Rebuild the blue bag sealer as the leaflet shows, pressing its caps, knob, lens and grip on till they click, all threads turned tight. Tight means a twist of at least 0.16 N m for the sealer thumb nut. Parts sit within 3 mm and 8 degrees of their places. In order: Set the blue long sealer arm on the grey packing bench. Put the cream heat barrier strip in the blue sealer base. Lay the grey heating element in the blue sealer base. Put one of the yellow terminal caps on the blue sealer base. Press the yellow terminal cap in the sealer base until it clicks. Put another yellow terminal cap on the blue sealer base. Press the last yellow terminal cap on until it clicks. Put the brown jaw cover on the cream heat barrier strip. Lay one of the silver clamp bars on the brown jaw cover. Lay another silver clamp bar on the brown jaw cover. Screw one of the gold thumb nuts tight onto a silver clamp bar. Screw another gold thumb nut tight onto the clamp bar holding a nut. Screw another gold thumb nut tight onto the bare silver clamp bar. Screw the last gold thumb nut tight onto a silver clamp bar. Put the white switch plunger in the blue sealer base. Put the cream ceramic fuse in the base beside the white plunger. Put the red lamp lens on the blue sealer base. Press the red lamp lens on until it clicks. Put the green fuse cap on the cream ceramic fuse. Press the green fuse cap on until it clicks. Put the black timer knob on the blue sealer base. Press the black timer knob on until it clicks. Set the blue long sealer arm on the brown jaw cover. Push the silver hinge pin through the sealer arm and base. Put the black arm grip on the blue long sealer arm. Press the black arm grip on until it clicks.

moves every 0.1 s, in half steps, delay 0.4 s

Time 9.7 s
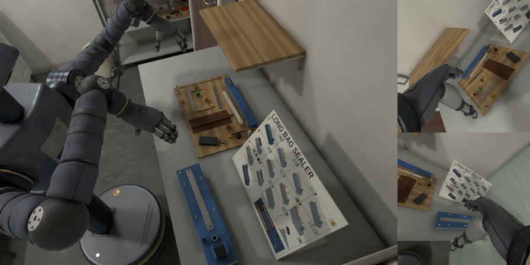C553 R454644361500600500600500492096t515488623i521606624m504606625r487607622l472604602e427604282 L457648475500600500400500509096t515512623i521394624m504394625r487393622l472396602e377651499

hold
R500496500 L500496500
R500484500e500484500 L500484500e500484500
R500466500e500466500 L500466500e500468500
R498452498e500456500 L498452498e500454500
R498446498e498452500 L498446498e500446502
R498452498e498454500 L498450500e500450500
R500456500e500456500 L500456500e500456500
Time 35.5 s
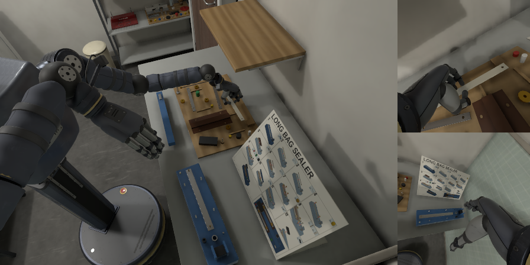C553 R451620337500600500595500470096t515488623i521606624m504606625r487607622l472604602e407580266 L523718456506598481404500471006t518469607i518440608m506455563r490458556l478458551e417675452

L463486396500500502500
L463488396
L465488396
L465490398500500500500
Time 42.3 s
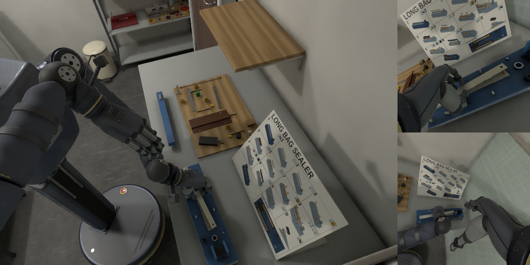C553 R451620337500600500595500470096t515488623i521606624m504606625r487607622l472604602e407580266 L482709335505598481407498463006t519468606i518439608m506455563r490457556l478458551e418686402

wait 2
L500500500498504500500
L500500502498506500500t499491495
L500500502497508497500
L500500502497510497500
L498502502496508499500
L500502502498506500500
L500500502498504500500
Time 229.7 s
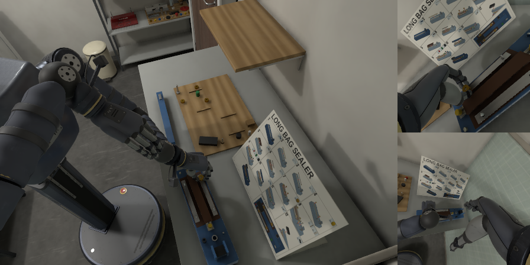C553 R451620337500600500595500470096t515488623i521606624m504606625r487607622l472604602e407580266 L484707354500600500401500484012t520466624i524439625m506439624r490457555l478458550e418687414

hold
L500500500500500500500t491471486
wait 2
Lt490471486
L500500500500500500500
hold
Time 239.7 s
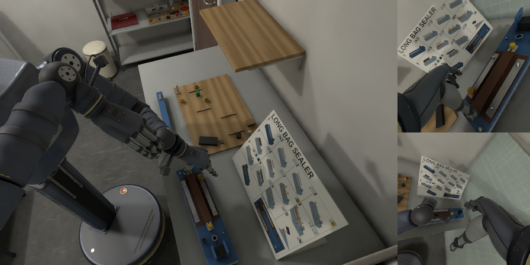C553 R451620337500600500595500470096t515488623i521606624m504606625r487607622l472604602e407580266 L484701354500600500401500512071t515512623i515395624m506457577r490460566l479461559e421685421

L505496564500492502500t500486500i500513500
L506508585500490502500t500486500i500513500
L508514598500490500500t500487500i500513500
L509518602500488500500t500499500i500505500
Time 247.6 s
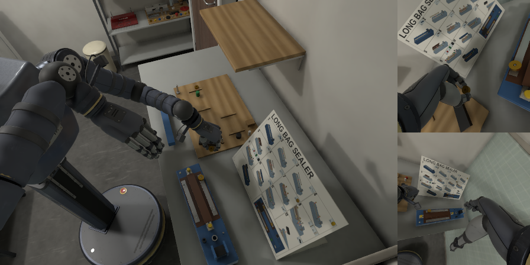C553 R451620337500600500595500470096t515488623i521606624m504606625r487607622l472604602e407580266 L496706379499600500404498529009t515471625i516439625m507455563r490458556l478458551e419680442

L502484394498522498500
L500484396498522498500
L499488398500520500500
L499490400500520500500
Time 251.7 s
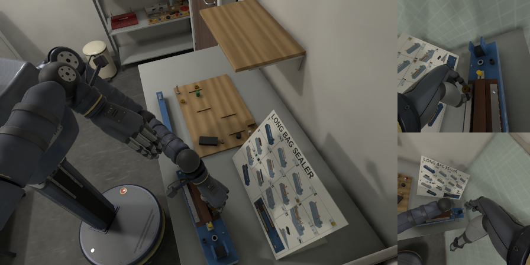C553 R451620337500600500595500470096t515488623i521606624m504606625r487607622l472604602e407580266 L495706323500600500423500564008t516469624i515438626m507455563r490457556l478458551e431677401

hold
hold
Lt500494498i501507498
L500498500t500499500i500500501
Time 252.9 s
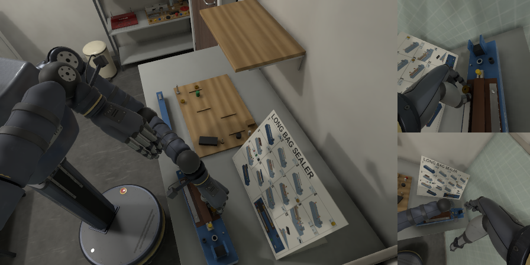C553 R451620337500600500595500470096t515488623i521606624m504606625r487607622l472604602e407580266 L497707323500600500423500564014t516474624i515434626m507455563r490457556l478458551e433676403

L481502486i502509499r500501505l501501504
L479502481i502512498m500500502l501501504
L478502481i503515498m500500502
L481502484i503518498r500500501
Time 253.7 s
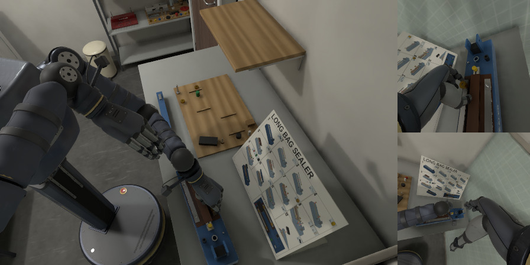C553 R451620337500600500595500470096t515488623i521606624m504606625r487607622l472604602e407580266 L490707324500600500423500564021t515476624i515423626m506456573r490460566l479461559e432677407

L502500539i498492502m500500501
L470498536i498492502
L464500517
L476500497
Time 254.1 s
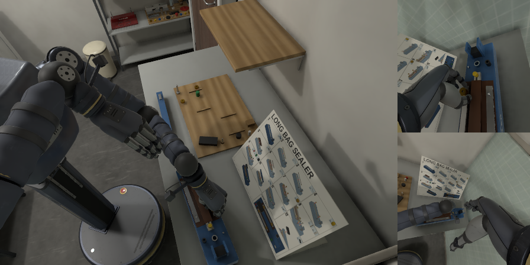C553 R451620337500600500595500470096t515488623i521606624m504606625r487607622l472604602e407580266 L496707322500600500423500564013t516476625i517440623m506457574r490460566l479461559e435674404

L481502486i501509499
L479502481i502512499
L476502480i503514499
L479502481i503517498
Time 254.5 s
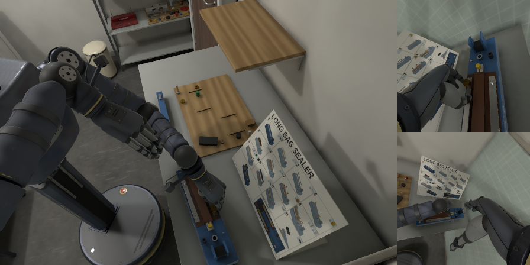C553 R451620337500600500595500470096t515488623i521606624m504606625r487607622l472604602e407580266 L493707328501600500423501564022t516476624i513422626m506457574r490460566l479461559e432677410

L505502477i503518498
L534500475i502515497
L546500497i501507498
L536502522i499495501
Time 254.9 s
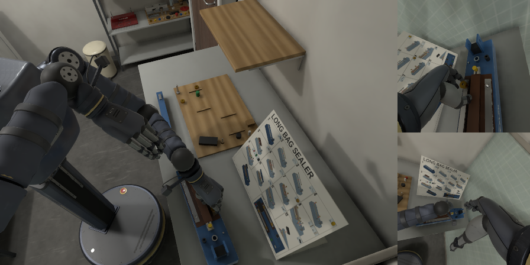C553 R451620337500600500595500470096t515488623i521606624m504606625r487607622l472604602e407580266 L490707324500600500423501564021t515476624i515423626m506457574r490460566l479461559e432677407

L502500537i498492502
L468498536i498492502
L463498519
L476500497
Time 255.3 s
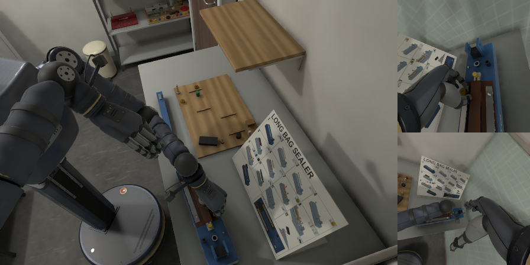C553 R450620337500600500595500470096t515488623i521606624m504606625r487607622l472604602e407580266 L495707321500600500423500564013t515476624i517440623m506457574r490460566l479461559e434674403

L481502486i501509499
L479502481i502512498
L478502481i503515498
L481502484i503517498
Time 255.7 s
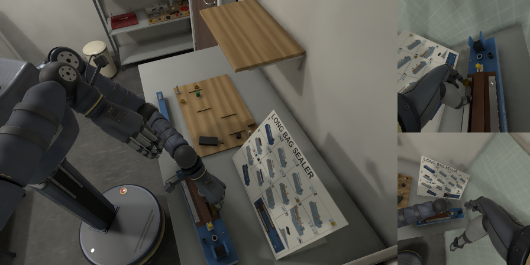C553 R451620337500600500595500470096t515488623i521606624m504606625r487607622l472604602e407580266 L493707328501600500423501564022t516476624i513422626m506457575r490460566l479461559e432677409

L505502478i503518497
L534500475i502515497
L546500496
L536502522i499496501
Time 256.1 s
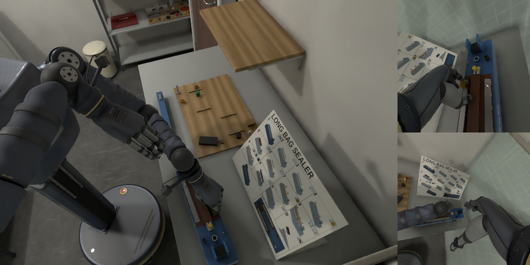C553 R451620337500600500595500470096t515488623i521606624m504606625r487607622l472604602e407580266 L490707324500600500423501564021t515476624i514423626m506457575r490460566l479461559e431677407

L500502537i498492502
L466498536i498492502
L463498519
L476500497
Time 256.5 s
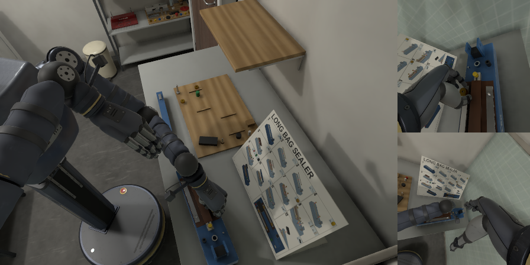C553 R451620337500600500595500470096t515488623i521606624m504606625r487607622l472604602e407580266 L496707322500600500423500564013t516476625i517440623m506457575r490460566l479461559e434674404

L483502486i502510499
L481502482i502513499
L477502483i503515498
L479500481i503517498
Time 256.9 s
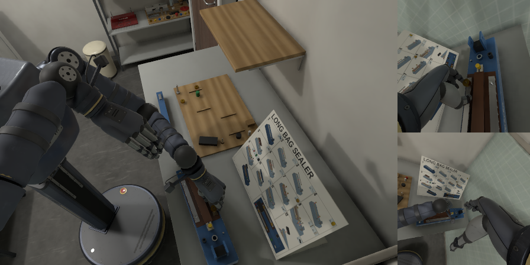C553 R451620337500600500595500470096t515488623i521606624m504606625r487607622l472604602e407580266 L493707328501600500423501564022t516476624i514422626m506457575r490460566l479461559e432677409

L503502476i503519497
L534502475i502516497
L546500496
L536500522i499497501e516486514
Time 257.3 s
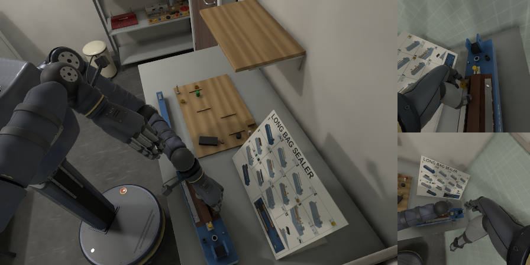C553 R451620337500600500595500470096t515488623i521606624m504606625r487607622l472604602e407580266 L490707324500600500423501564022t515476624i514422626m506457575r490460566l479461559e431678407

L500500539i498492502
L468498536t499499500i498492502
L464500517i499495501
L476502497
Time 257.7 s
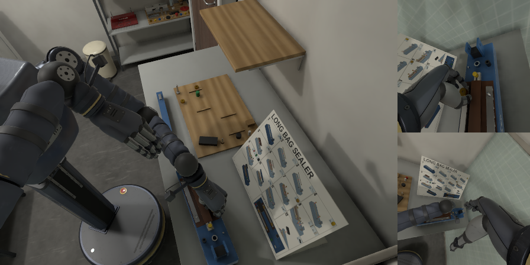C553 R451620337500600500595500470096t515488623i521606624m504606625r487607622l472604602e407580266 L496707322500600500423500564013t516476625i517440623m506457575r490460566l479461559e435674404

L481502486i501508499
L479502481i502511499
L476502480i503514498
L479502481i503517498
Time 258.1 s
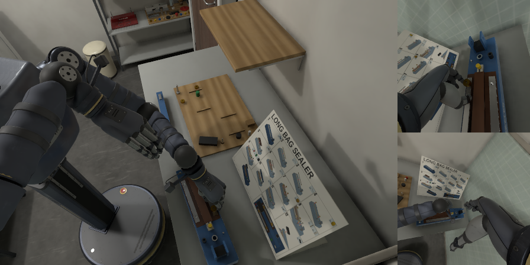C553 R451620337500600500595500470096t515488623i521606624m504606625r487607622l472604602e407580266 L493707328501600500423501564021t515476625i513422626m506456575r490460566l479461559e432677410

L505502477i503518497
L534502475i502515497
L546502496t501500500
L536502522i499496502
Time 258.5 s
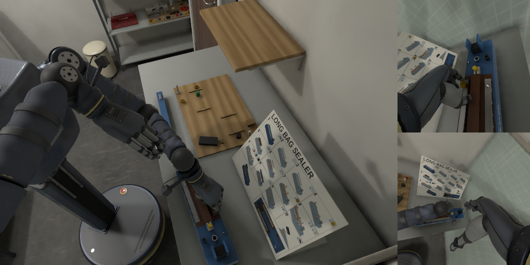C553 R451620337500600500595500470096t515488623i521606624m504606625r487607622l472604602e407580266 L491707325501600500423501564022t515476625i514421626m506457575r490460566l479461559e432677408

L502500539i498492502
L468498536i498492502
L463498519
L476500497
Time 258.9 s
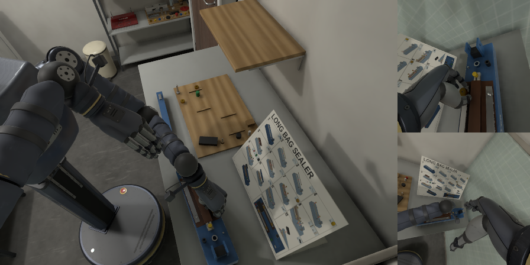C553 R451620337500600500595500470096t515488623i521606624m504606625r487607622l472604602e407580266 L496707322500600500423500564013t515476625i517440623m506457575r490460566l479461559e435674404

L481502486i502509499
L479502481i503512498
L478502481i503515498
L481502484i503517498
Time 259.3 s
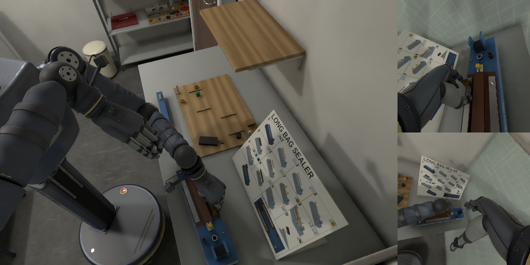C553 R451620337500600500595500470096t515488623i521606624m504606625r487607622l472604602e407580266 L493707328501600500423501564022t515476625i513422626m506457575r490460566l479461559e432677409

L505502477i502518497
L531502472i501515497
L531502478
Li499496502
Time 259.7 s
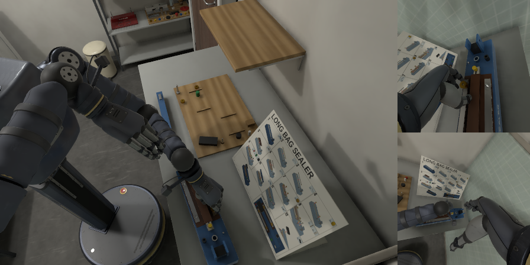C553 R451620337500600500595500470096t515488623i521606624m504606625r487607622l472604602e407580266 L490707324500600500423500564021t515476624i515423626m506457575r490460566l479461559e431677407

Li499492502
Li499492502
L501500504t500498499
L515500517
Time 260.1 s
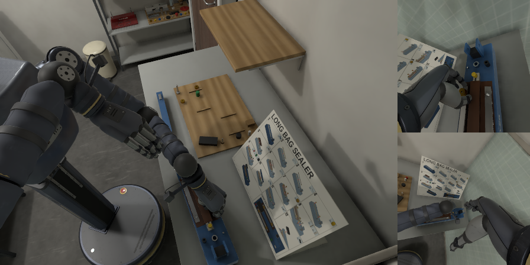C553 R451620337500600500595500470096t515488623i521606624m504606625r487607622l472604602e407580266 L494707319500600500423500564014t515477625i516440623m506457575r490460566l479461559e434674402

L524500532t500499500
L500500539t500500501
L468500534t499500500
L464500517
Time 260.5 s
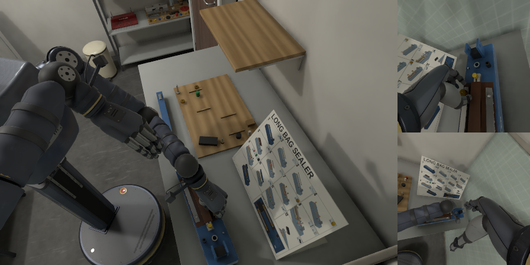C553 R450620337500600500595500470096t515488623i521606624m504606625r487607622l472604602e407580266 L494707320500600500423500564017t515475624i515431626m506456575r490460566l479461559e434674403

L476500497
L483502486i501510498
L481500482i502513498
L477500483i503515498
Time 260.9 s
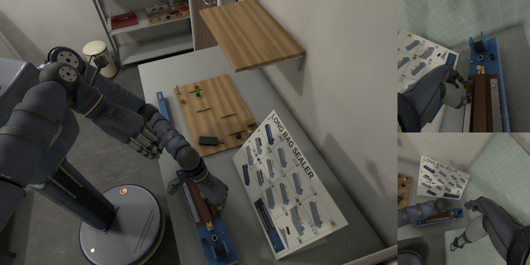C553 R451620337500600500595500470096t515488623i521606624m504606625r487607622l472604602e407580266 L494707327500600500423500564018t515475625i515427626m506456575r490460566l479461559e433676408

L479500481t501500501i503518498
L503500476i503519497
L534500475i502516497
L546502496
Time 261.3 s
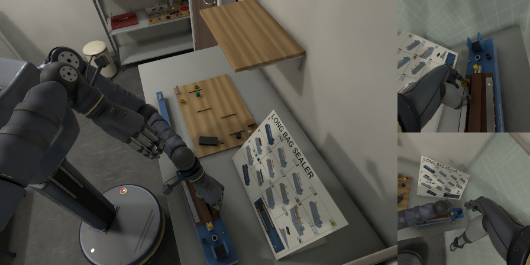C553 R451620337500600500595500470096t515488623i521606624m504606625r487607622l472604602e407580266 L492707326501600500423500564022t514476624i513420626m506457575r490460566l479461559e432677408

L536502522i499497501
L502502539i498491502e500504539
L468498536t499499499
L464498517i499495501
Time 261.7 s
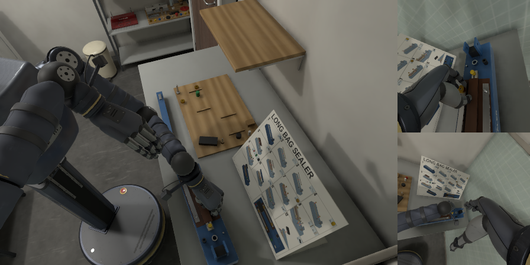C553 R450620337500600500595500470096t515488623i521606624m504606625r487607622l472604602e407580266 L494707320500600500423500564013t515476625i517440623m506457575r490460566l479461559e434675403

L474500496i500502500
L481502486i501508499
L479502481i502512499
L478502481i503514498
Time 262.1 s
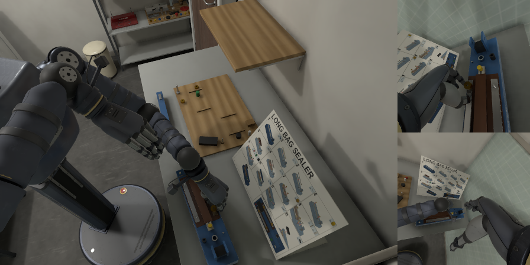C553 R451620337500600500595500470096t515488623i521606624m504606625r487607622l472604602e407580266 L493707327500600500423501564020t515475625i514425626m506457575r490460566l479461559e433676410

L479502481i503517498
L505500477i503518497
L534500475i502515498
L546500496
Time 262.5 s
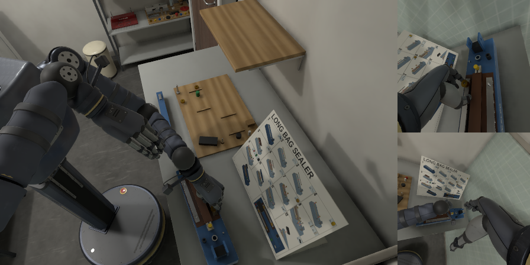C553 R451620337500600500595500470096t515488623i521606624m504606625r487607622l472604602e407580266 L491707325501600500423501564022t515475624i513420626m506457575r490460566l479461559e432677408

L536500522i499496501
L502500539i498492501
L468498536i498492501
L463500519
